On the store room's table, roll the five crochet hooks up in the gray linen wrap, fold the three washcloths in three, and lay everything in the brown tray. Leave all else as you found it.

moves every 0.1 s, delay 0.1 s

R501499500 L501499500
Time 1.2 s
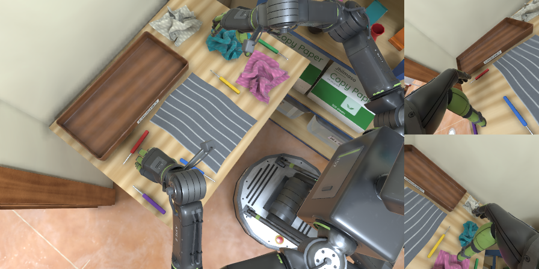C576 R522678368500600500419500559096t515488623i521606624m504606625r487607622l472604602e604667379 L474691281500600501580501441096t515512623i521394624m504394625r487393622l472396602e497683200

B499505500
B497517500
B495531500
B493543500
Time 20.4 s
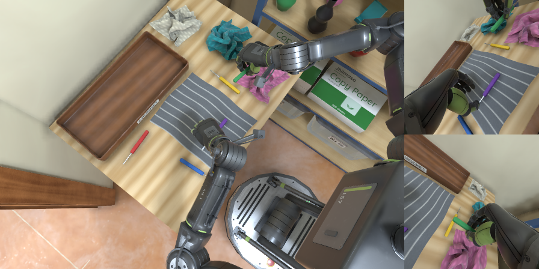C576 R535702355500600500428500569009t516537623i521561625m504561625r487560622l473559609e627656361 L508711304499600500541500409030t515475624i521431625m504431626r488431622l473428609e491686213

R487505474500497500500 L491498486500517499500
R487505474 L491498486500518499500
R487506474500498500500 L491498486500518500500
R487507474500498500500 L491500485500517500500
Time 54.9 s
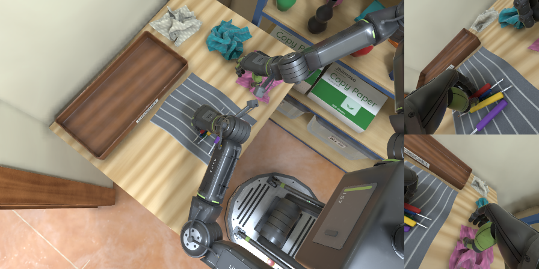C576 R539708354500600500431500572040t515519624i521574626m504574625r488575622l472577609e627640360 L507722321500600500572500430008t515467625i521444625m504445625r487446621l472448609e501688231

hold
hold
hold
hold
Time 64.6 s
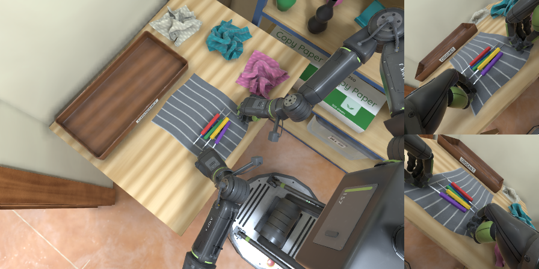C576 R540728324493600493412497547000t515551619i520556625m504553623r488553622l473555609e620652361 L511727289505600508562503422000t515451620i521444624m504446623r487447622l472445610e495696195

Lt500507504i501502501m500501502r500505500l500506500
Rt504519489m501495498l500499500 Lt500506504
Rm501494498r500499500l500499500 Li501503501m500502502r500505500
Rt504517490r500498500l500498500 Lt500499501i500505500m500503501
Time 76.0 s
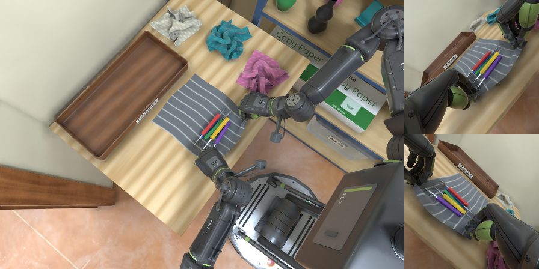C576 R538723326491600501411491544000t514542625i523548625m504550626r488547622l473549610e620649361 L510722289498600509555509417000t515456622i521443625m504447624r487449622l472448610e493693195

R500494502 L497494500
R499494502 L497494500
R498493503 L496494500
R497493504 L495493501
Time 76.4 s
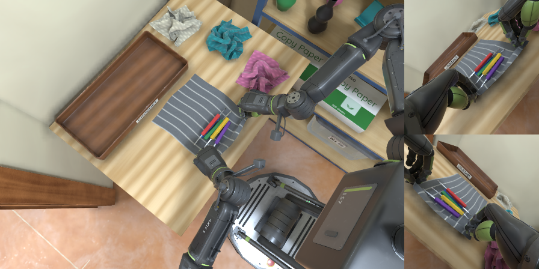C576 R538721327491600501411491544000t515542625i523548625m504550626r488547622l473549610e621648361 L509720289498600509555509417000t515456622i521443625m504447624r487449622l472448610e492692196

R497493505 L494493502
R497494505 L493494503
R495494506 L493495504
R494494506 L492495504
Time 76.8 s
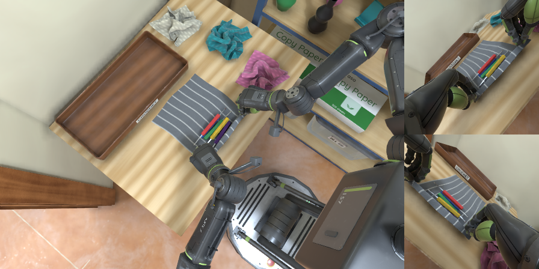C576 R536718330491600501411491545000t515542625i523548625m504550626r488547622l473549610e622647361 L505717291498600509555509417000t515456622i521443625m504447624r487449622l472448610e491691197

R494495505 L492495504
R494496505 L492496504501500500500
R493497506e495496499 L492497504
R493498506e496494500 L491498504
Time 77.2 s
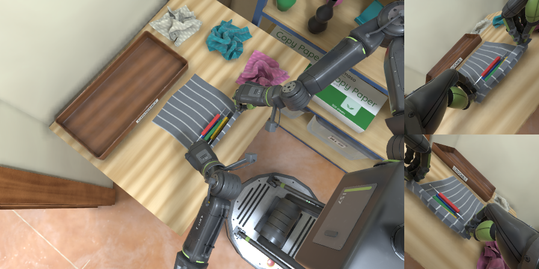C576 R533717333491600501411491544000t515543625i523548625m504550626r488547622l473549610e621645361 L502716293498600509555509417000t515456622i521443625m504447624r487449622l472448610e491690197

R493498505 L492498505500500500500
R494498505500500499500 L492498505499500499500
R494499505 L493499504
R494499505499500499500 L494499504499500499500
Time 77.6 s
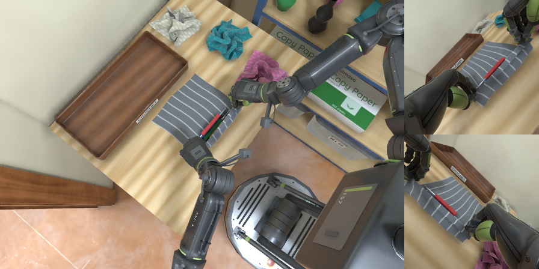C576 R530717335492600500411492544000t515543625i523548625m504550626r488547622l473549610e619644360 L499716295499600508555508417000t515456622i521443625m504447624r487449622l472448610e490688199

R495499504499500498500 L495499504498500499500
R495498503499500498500 L495499504498500499500
R496498503 L495499503
R497499502500500499500 L496499502499500499500
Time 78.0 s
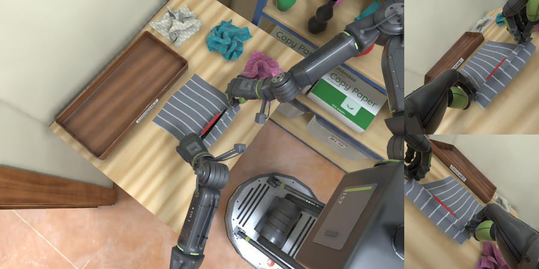C576 R528717337494600499411495544000t515543625i523548625m504550626r488547622l473549610e617643360 L496716298500600506555505417000t515456622i521443625m504447624r487449622l472448610e490687201

R498499500
hold
R500498500500500500500
hold
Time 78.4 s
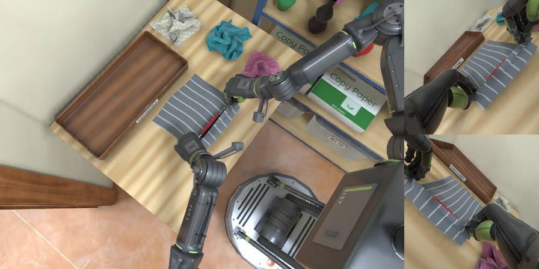C576 R527717337495600498410496544000t515543625i523548625m504550626r488547622l473549610e616642360 L495716298501600505555504417000t515456622i521443625m504447624r487449622l472448610e490687202

R501499499
hold
hold
hold
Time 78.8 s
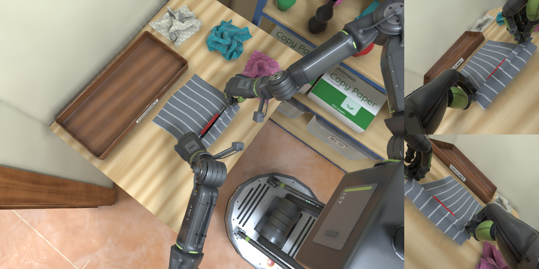C576 R527717337495600498410496544000t515543625i523548625m504550626r488547622l473549610e616642360 L495716298501600505555504417000t515456622i521443625m504447624r487449622l472448610e490687202

hold
hold
hold
hold
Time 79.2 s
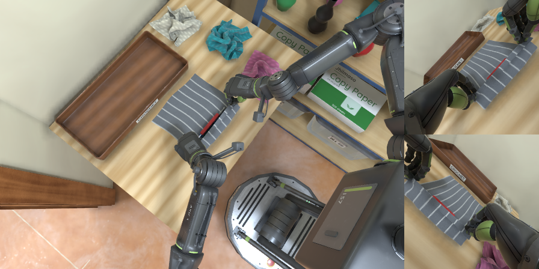C576 R527717337495600498410496544000t515543625i523548625m504550626r488547622l473549610e616642360 L495716298501600505555504417000t515456622i521443625m504447624r487449622l472448610e490687202

hold
hold
hold
hold
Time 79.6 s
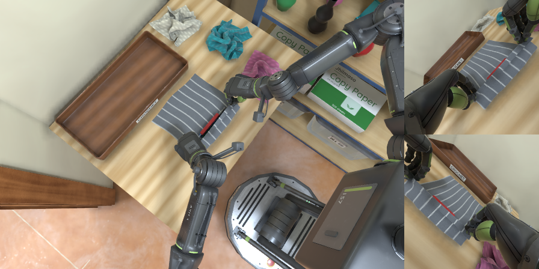C576 R527717337495600498410496544000t515543625i523548625m504550626r488547622l473549610e616642360 L495716298501600505555504417000t515456622i521443625m504447624r487449622l472448610e490687202

hold
hold
hold
hold
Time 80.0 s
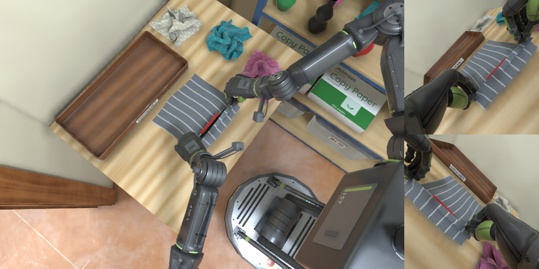C576 R527717337495600498410496544000t515543625i523548625m504550626r488547622l473549610e616642360 L495716298501600505555504417000t515456622i521443625m504447624r487449622l472448610e490687202

hold
hold
R499499500 L499499500
R498499502 L498499501
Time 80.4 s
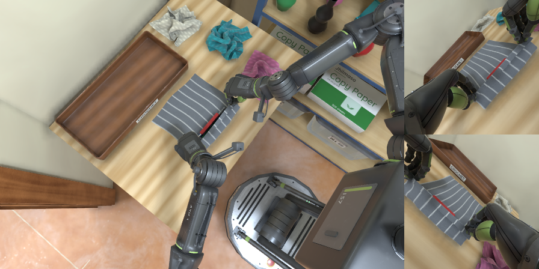C576 R527717338495600498410496544000t515543625i523548625m504550626r488547622l473549610e616642360 L495716298501600505555504417000t515456622i521443625m504447624r487449622l472448610e490687202

R497500502 L497499502
R497500502 L496500502
R496500503 L495500503
R496500503 L495500503
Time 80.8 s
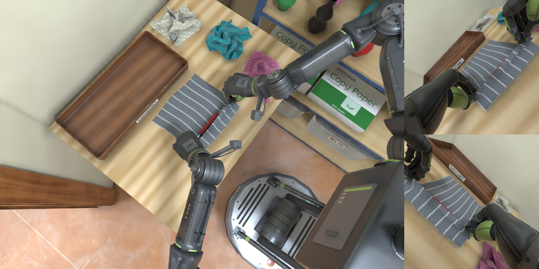C576 R525717339495600498410496544000t515543625i523548625m504550626r488547622l473549610e615643360 L494716300501600505555504417000t515456622i521443625m504447624r487449622l472448610e490687203

R495501504 L495501503
R495501504 L495501503e498496503
R495501504 L494501503
R495501503500500499500 L494502503
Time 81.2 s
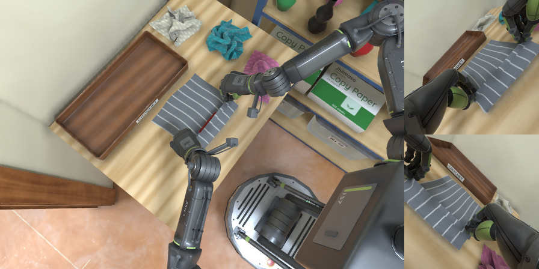C576 R523718341495600498410496544000t515543625i523548625m504550626r488547622l473549610e614643360 L492717301501600505555504417000t515456622i521443625m504447624r487449622l472448610e490686204

R494502503499500498500 L494503504499500499500
R494503503499500498500 L494503504497500499500
R495503503499500497500 L495502504497500498500
R496503503498500496500 L496502503497500497500
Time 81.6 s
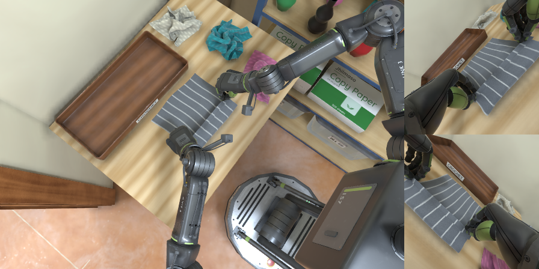C576 R521719342498600497410499544000t515543625i523548625m504550626r488547622l473549610e611643359 L489719303503600502555500417000t515456622i521443625m504447624r487449622l472448610e490686206

R496502503498500496500 L496502502496500498500
R496502502498500496500 L497502502496500498500
R497502501498500496500 L497502502497500498500
R498501501499500497500 L498501501498500498500
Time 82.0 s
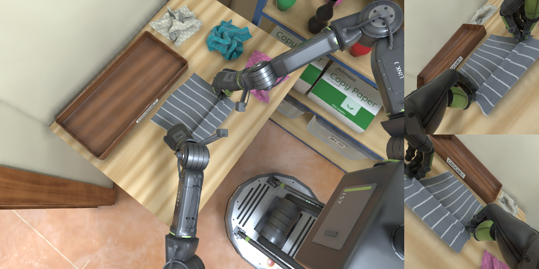C576 R519721344504600494411506544000t515543625i523548625m504550626r488547622l473549610e608642358 L487720304506600497555494417000t515456622i521443625m504447624r487449622l472448610e490684209

R499500500 L499500500
hold
hold
hold
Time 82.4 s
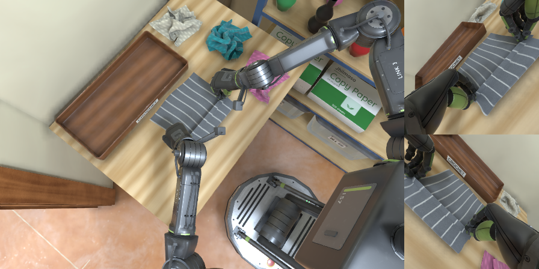C576 R518721344506600493411508544000t515543625i523548625m504550626r488547622l473549610e606642358 L487721305508600495555492417000t515456622i521443625m504447624r487449622l472448610e490684211

hold
R501499500
hold
hold
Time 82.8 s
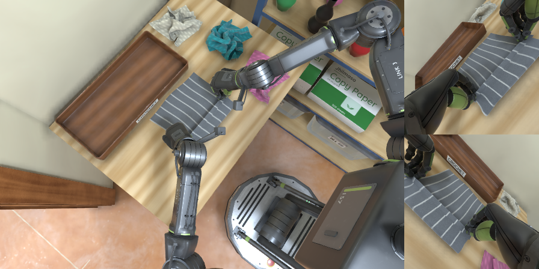C576 R518721344506600493411508544000t515543625i523548625m504550626r488547622l473549610e606642358 L487721305508600495555492417000t515456622i521443625m504447624r487449622l472448610e490684211

R501499499
hold
hold
hold
R500500500 L499500500
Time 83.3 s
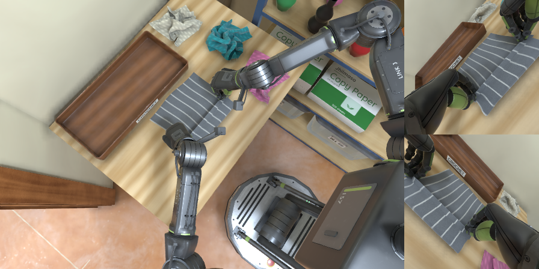C576 R519721344506600493411508544000t515543625i523548625m504550626r488547622l473549610e606642358 L487721305508600495555492417000t515456622i521443625m504447624r487449622l472448610e490684211

R498501501 L498501501
R497501502 L497501501
R497501502 L497502501
R497502502 L496502501
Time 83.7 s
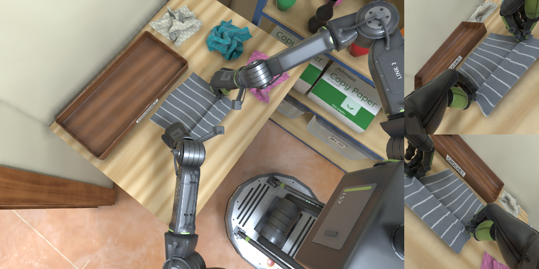C576 R518722345506600493411508544000t515543625i523548625m504550626r488547622l473549610e605642358 L486721306508600495555492417000t515456622i521443625m504447624r487449622l472448610e490684211

R497503502 L496503502499500500500
R497504502500500499500 L497504502
R497504502e493500498 L497504501499500500500
R497504501499500498500e491498497 L497504501499500499500
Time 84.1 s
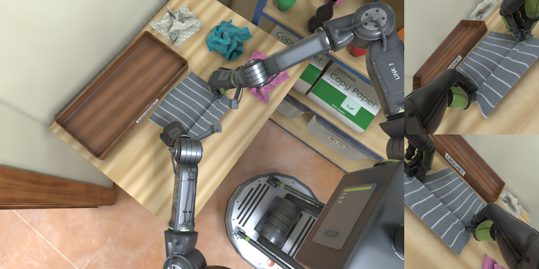C576 R516724346507600493411509544000t515543625i523548625m504550626r488547622l473549610e604643358 L484723307508600494555491417000t515456622i521443625m504447624r487449622l472448610e491684213

R498504501499500498500 L497504501498500498500
R498503501499500498500 L498503500498500498500
R499503501499500498500 L499502500498499499500
L499501499
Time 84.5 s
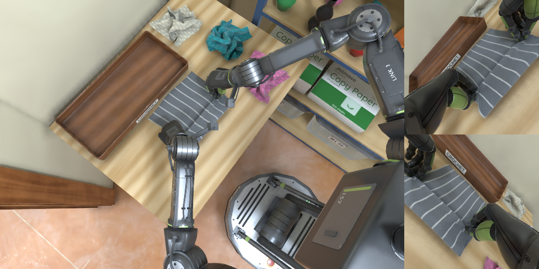C576 R515726347510599491411513544000t515543625i523548625m504550626r488547622l473549610e601643357 L483725308510599491555487417000t515456622i521443625m504447624r487449622l472448610e491684214

R501500500500500499500
hold
hold
hold
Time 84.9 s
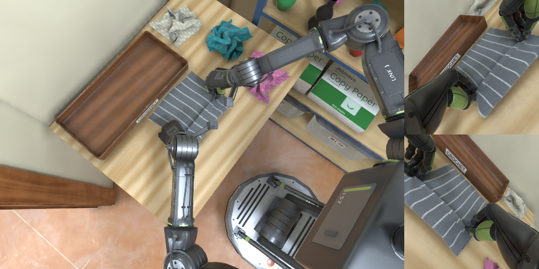C576 R515726347511599490411514544000t515543625i523548625m504550626r488547622l473549610e600643357 L483725308510599491555486418000t515456622i521443625m504447624r487449622l472448610e491684215

hold
hold
hold
hold
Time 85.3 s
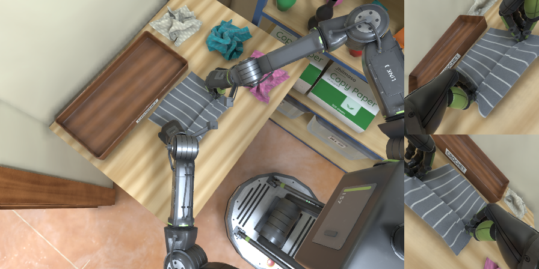C576 R515726347511599490411514544000t515543625i523549625m504550626r488547622l473549610e600643357 L483725308510599491555486418000t515456622i521443625m504447624r487449622l472448610e491684215

hold
hold
hold
hold
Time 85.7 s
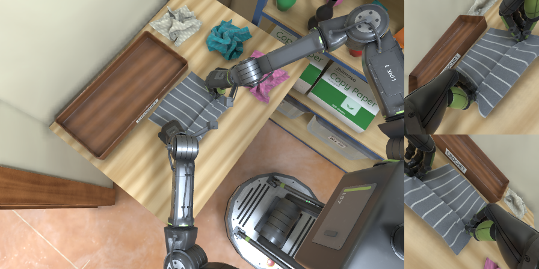C576 R515726347511599490411514544000t515543625i523549625m504550626r488547622l473549610e600643357 L483725308510599491555486418000t515456622i521443625m504447624r487449622l472448610e491684215

hold
hold
hold
hold
hold
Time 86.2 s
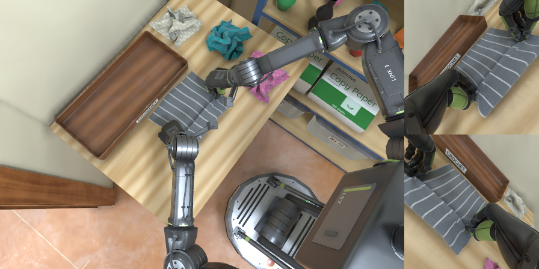C576 R515726347511599490411514544000t515543625i523549625m504550626r488547622l473549610e600643356 L483725308510599491555486418000t515456622i521443625m504447624r487449622l472448610e491684215

hold
hold
hold
hold
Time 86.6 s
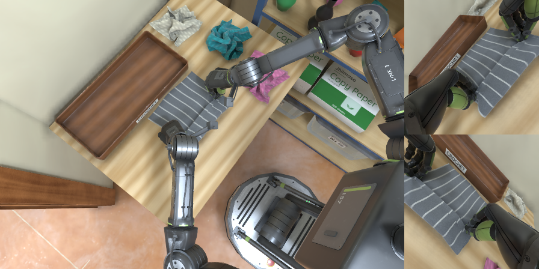C576 R515726347511599490411514544000t515543625i523549625m504550626r488547622l473549610e600643356 L483725308510599491555486418000t515456622i521443625m504447624r487449622l472448610e491684215

hold
hold
hold
hold
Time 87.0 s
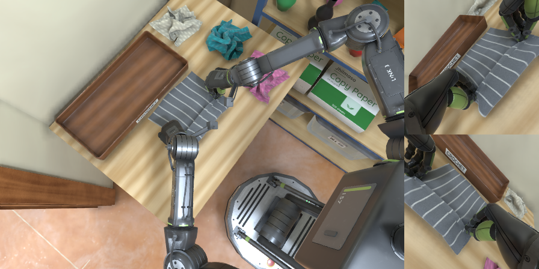C576 R515726347511599490411514544000t515543625i523549625m504550626r488547622l473549610e600643357 L483725308510599491555486418000t515456622i521443625m504447624r487449622l472448610e491684215

hold
hold
hold
hold
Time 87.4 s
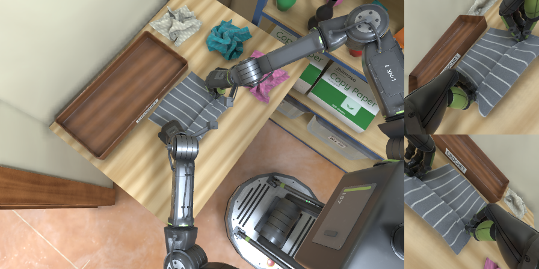C576 R515726347511599490411514544000t515543625i523549625m504550626r488547622l473549610e600643357 L483725308510599491555486418000t515456622i521443625m504447624r487449622l472448610e491684215

hold
hold
hold
hold
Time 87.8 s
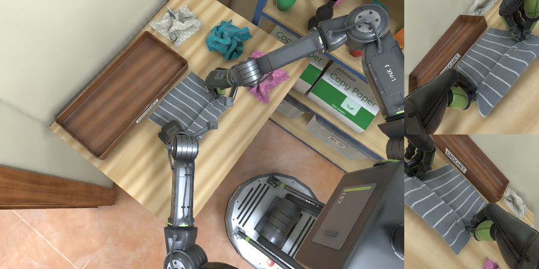C576 R515726347511599490411514544000t515543625i523549625m504550626r488547622l473549610e600643357 L483725308510599491555486418000t515456622i521443625m504447624r487449622l472448610e491684215

hold
hold
hold
hold
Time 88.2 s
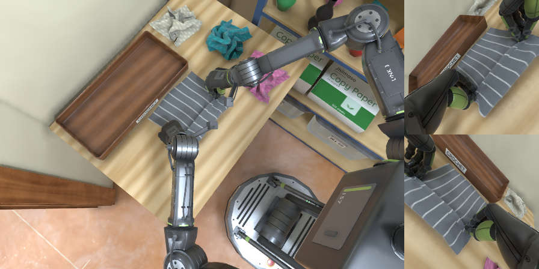C576 R515726347511599490411514544000t515543625i523549625m504550626r488547622l473549610e600643357 L483725308510599491555486418000t515456622i521443625m504447624r487449622l472448610e491684215

hold
hold
hold
hold
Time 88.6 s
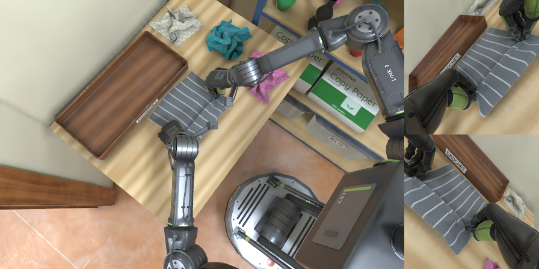C576 R515726347511599490411514544000t515543625i523549625m504550626r488547622l473549610e600643357 L483725308510599491555486418000t515456622i521443625m504447624r487449622l472448610e491684215

hold
hold
hold
hold
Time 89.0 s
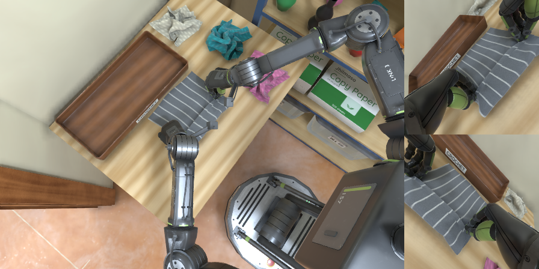C576 R515726347511599490411514544000t515543625i523549625m504550626r488547622l473549610e600643357 L483725308510599491555486418000t515456622i521443625m504447624r487449622l472448610e491684215

hold
hold
hold
hold
